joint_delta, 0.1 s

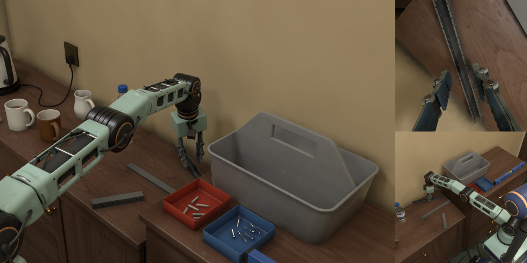R joints -13 77 4 23 -5 70 -51, 767 180 50, 17 4 -98, -90 42 -14, 38. Torso joints 332. Camera -204 -720 922, 64 58 -50, 69 -73 4

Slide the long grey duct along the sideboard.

R500506500510500484501500
